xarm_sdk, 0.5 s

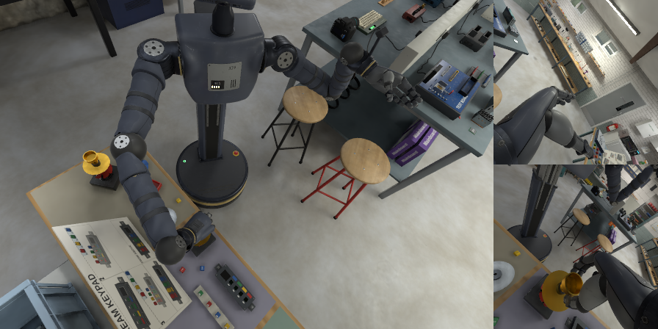R 598 -181 1020, -1 1 -100, -65 76 2, 42, tips 15 15 125, 24 72 125, 6 72 125, -10 41 66, -21 39 60. L 430 486 1369, 100 -8 -3, -8 -99 14, 96, tips 15 12 123, 21 -106 124, 4 -106 125, -13 -107 122, -28 -104 102. Base. Camera 791 -182 1847, -42 24 -87, 25 96 14
right.set_servo_cartesian([598.2, -180.9, 1019.6, 179.1, 0.0, -139.3])
right.set_gripper_position(369)
right.move_thumb(15.2, 15.4, 124.7)
right.move_index(24.1, 72.3, 125.4)
right.move_middle(6.5, 71.7, 125.5)
right.move_ring(-9.6, 40.6, 65.9)
right.move_little(-21.5, 39.2, 59.6)
left.set_servo_cartesian([429.6, 486.2, 1368.6, 103.9, -81.8, 71.4])
left.set_gripper_position(850)
left.move_thumb(15.0, 12.0, 123.1)
left.move_index(21.1, -105.7, 124.2)
left.move_middle(4.0, -106.2, 125.3)
left.move_ring(-12.6, -106.9, 121.5)
left.move_little(-28.1, -104.4, 102.2)
base.move(0.0, 0.0, 0.0)

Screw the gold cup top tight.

right.set_servo_cartesian([599.8, -181.8, 1019.2, 180.5, -0.1, -179.1])
right.set_gripper_position(202)
right.move_thumb(17.1, 48.8, 116.3)
right.move_index(22.1, 57.3, 121.2)
right.move_middle(5.3, 57.5, 119.9)
right.move_ring(-9.6, 40.6, 61.4)
right.move_little(-20.3, 40.2, 54.7)
left.set_servo_cartesian([428.9, 485.0, 1369.3, 103.6, -81.8, 71.6])
